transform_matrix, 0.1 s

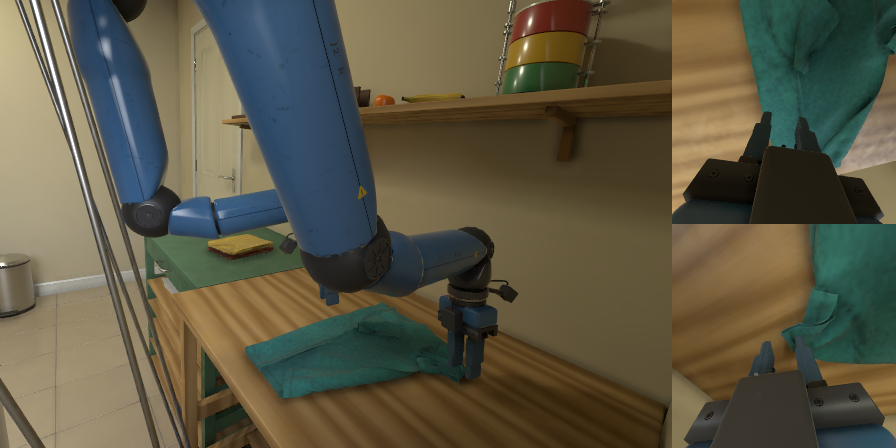R 550 -230 40, 0 -13 -99, 29 95 -12, 31. L 446 48 91, 8 -15 -98, -35 -93 11, 34. Base. Camera 6 -446 397, 65 73 -21, 75 -65 8
right matrix: -0.956 0.292 0.002 0.550 0.289 0.949 -0.127 -0.230 -0.039 -0.121 -0.992 0.040; gripper: 0.031
left matrix: 0.931 -0.355 0.083 0.446 -0.340 -0.928 -0.153 0.048 0.131 0.115 -0.985 0.091; gripper: 0.034
base: 0.000 0.000 0.000

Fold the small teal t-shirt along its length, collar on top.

right matrix: -0.944 0.329 0.006 0.548 0.327 0.941 -0.087 -0.232 -0.034 -0.080 -0.996 0.052; gripper: 0.033
left matrix: 0.962 -0.265 0.072 0.461 -0.251 -0.955 -0.159 0.040 0.111 0.135 -0.985 0.088
